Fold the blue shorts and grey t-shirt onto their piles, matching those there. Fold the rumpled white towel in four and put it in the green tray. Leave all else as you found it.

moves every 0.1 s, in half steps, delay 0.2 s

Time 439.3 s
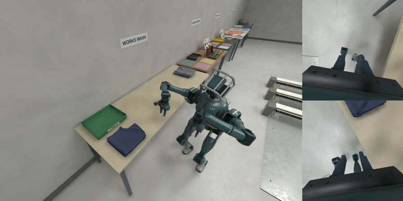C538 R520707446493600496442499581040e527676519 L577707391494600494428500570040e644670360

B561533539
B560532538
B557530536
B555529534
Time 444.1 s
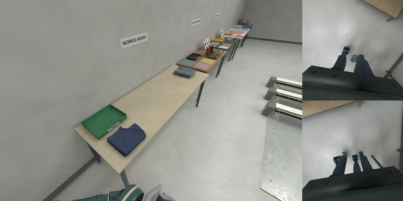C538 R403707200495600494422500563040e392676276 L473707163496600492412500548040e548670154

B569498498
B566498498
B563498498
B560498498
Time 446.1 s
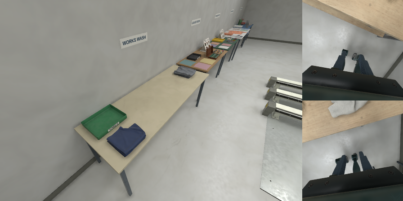C538 R344707134494600494423499564040e333676207 L413707094496600493413500549040e486670082

hold
hold
B503499500
B512495500
B526489500
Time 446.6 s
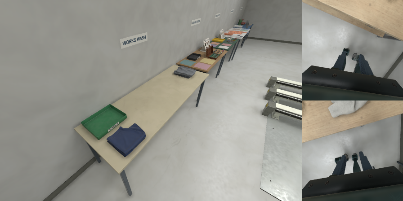C538 R344706134494600494423499564040e333676207 L414706095496600493413500549040e486670082

B539484501
B549480501
B555478501
B558477500
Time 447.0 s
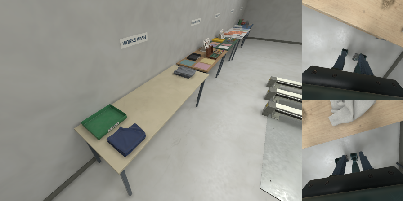C538 R333707128494600494423499564040e324676202 L402706088496600492413500549040e478670077

B556478500
B551480501
B542483501
B530487500
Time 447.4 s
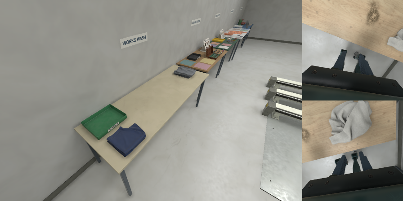C538 R310707114494600494423500564040e302676189 L380707075496600493413500549040e455670064

B517493500
hold
hold
hold
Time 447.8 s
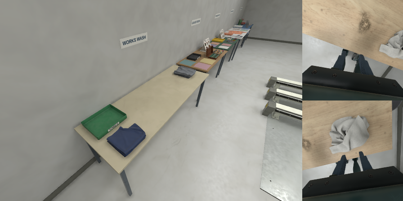C538 R300707108495600494423500564040e288676181 L369707069496600493413501549040e442670057

hold
hold
hold
hold
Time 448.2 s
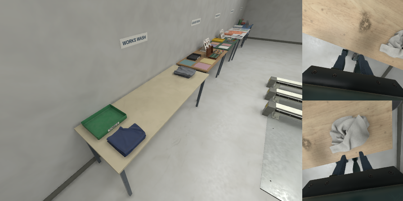C538 R300707108494600494423499564040e289676181 L370707069496600493413500549040e443670057

R482502491500508500500 L479502505500486500500
R463502484501516498500 L460504509502472501500
R456506480501518498500 L452506511503466499500
R458506481501518498500 L454508510503466499497
R463508481501518498500 L456508511502466501500
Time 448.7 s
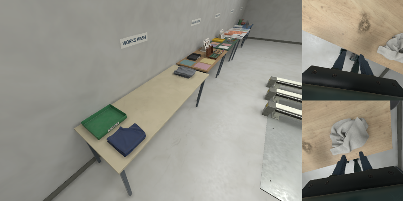C538 R296707106495600495428500569040e289676179 L364707071497600493407500537040e436668058

R462510483501520498497 L456512511502466501500
R462512483501520498497 L457514510502466501500
R463512484501518498500 L459516511502466501500
R466514483500518500500 L461518511502466501500
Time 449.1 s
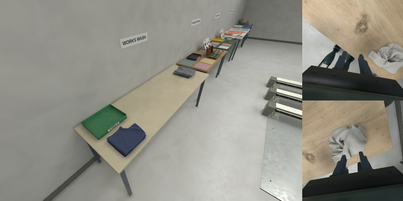C538 R288708103496600496437500577036e289677176 L356709073499600494401500516037e429668060

R468518484500518500500 L462520512502466501500
R468520484501518498500 L463522511502466501500
R469520486501518498500 L465522511502466501497e470502514
R471520487501518498500 L467524512502466501500e472500515
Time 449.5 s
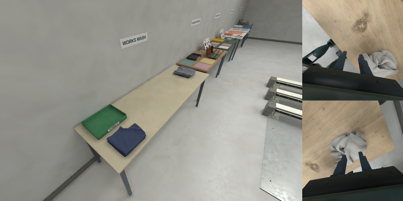C538 R281712099497600497448500585037e290679172 L348712075500600496400499491037e420669063

R471520487501520498500 L467524512501466503500
R471522486500520500500 L468526511502466501500
R473524486500518500497 L470528511502466501500
R475526487501518498497 L471528512502466501500
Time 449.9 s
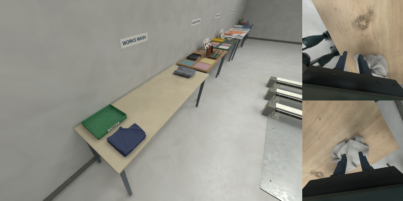C538 R274716096498600499460500592037e291680168 L340717077500600497406499466034e414669066

R477524488501518498500 L471528512502466501500
R479526489501518498500 L473530513502466501500
R478528491500518500500 L475532514502466501500
R479534489500518500500 L476536512502466501500
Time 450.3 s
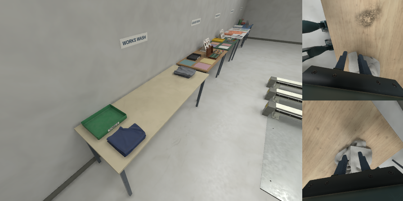C538 R269721093499600500473500596034e293683163 L334723080500600499417500444034e408672069

R480542490500518500500 L478542512500466500500
R482550491500516500500 L478548512499466502500
R484548492499516502500 L481550511499468502500
R491532495 L488530505500480500500
